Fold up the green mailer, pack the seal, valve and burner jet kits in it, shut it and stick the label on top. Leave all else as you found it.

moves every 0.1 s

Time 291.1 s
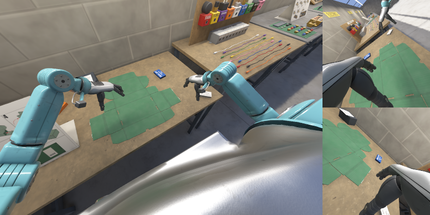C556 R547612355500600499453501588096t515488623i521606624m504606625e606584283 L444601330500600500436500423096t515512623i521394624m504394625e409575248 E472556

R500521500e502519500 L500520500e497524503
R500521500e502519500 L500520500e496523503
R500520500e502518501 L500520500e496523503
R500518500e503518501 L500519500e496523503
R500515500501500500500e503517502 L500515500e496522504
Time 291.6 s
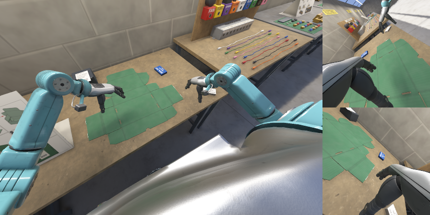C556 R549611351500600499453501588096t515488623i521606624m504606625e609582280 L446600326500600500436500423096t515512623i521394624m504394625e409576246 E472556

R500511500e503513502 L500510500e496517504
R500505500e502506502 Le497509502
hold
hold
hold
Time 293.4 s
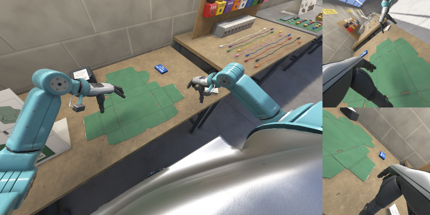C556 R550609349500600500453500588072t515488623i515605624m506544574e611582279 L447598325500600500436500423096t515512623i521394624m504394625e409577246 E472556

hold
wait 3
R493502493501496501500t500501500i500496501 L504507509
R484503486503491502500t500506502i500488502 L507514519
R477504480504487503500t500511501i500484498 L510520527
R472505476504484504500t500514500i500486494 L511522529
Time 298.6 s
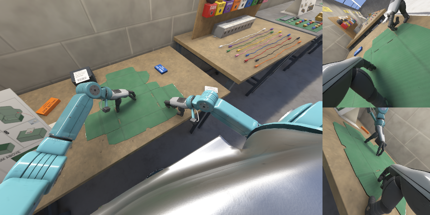C556 R520626332486599509418483555031t516514608i516577607m506544574e604590273 L453623341501600503433503426096t514515622i521394624m504387624e422580254 E472556

R496489501t500502499 Lm501509502
R495487500t501503499 Lt505494503m501510503
R493487500 Lt505493502m501511503
R492487500t501504498 Lm501512503
R492488499t500502499e493505503 Lt505493503m501513503
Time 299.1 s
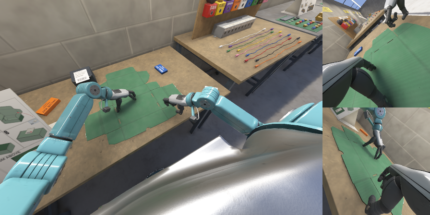C556 R518620331486598510419483555029t517517607i516577607m506544574e603590275 L453623341501600503433503426096t515514622i521394624m504388624e423580254 E472556

R493490497t499500500 Lt505492503m500514503
R493491498t499499500 Lm500516503
R495495499 Lm500517504
Rt500499500 Lt505491503m501518504
Lt505490503m501519504
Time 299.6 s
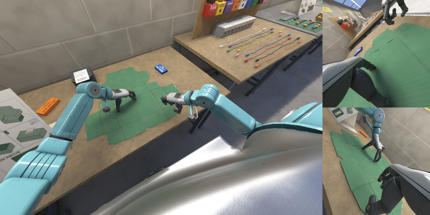C556 R515616330486598510419483555029t516517607i516577607m506544574e601592276 L453623342501600503433503426096t515515622i521394624m504388624e423579254 E472556

Lm501520503
Lt505489503m501521503
Lt505488504m501522503
hold
R499501500 Lt505487504m500523503
hold
R499501501 Lt505487504
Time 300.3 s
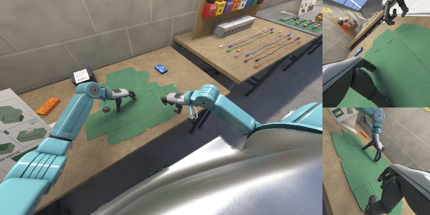C556 R515616330486598510419483555029t516516607i516577607m506544574e601592276 L453623342502600504433504426096t515514622i521394624m504393625e423580254 E472556

Lm500520502
Lt505486504
hold
R504501500 Lm500517503
R511501497 Lt505487503m500515503
R516505497
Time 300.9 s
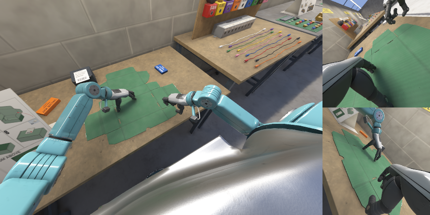C556 R518616329485598510419482555029t516516607i516577607m506544574e603591275 L453623342502600504432504426096t516512623i521394624m505399626e422580254 E472556

R517513500 Lt504489503m500512502
R513519503 Lm499511502
R506519505 Lm499510502
R501517505 Lm499508503
R498515503 Lt504489503m499507503
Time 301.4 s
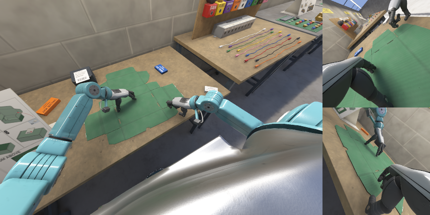C556 R522624330485598510419483555029t516516607i516577607m506544574e607589271 L453623341502600504432504426096t516511623i521394624m505399626e422580254 E472556

R498512503 Lm499506503
R498508503 Lt503490502m499506502
R497504503 Lt503491502m499505502
R496503503 Lm499504501
R494503505 Lm499503501
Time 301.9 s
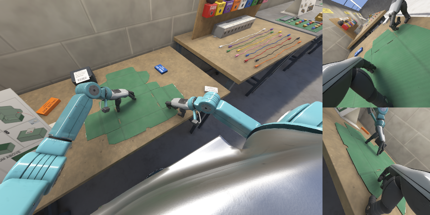C556 R521626331486598510418483555029t516516607i516577607m506544574e605590271 L453623341502600504433504426096t515511623i521394624m504398626e422580254 E472556

R493503506 Lt503492502m499502501
R494501505
R496499503 Lm499501502
R496495503 Lm499500502
R496491502
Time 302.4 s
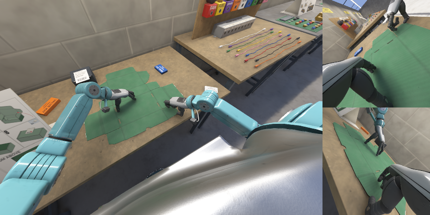C556 R519625332486599510418483555031t516514607i516577607m506544574e604591273 L453623341501600504433504426096t515511623i521394624m504397626e422580254 E472556

R495489501 Lm499499501
R494488501t500502499 Lm498498501
R493487500t501503499 Lm498497501
R491487499 Lm498497501
R490488499 Lm498496501
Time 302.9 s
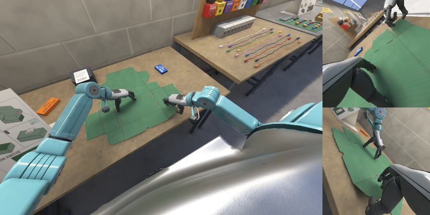C556 R517618331486599510418483555031t515515607i516577607m506544574e603591275 L453623341501600503433503426096t515510623i521394624m504397625e422580254 E472556

R489490499t502503499 Lm498495501
R491493499 Lt504493502
Rt502504498 Lm499494501
R496501502
Lt504494501m499493500
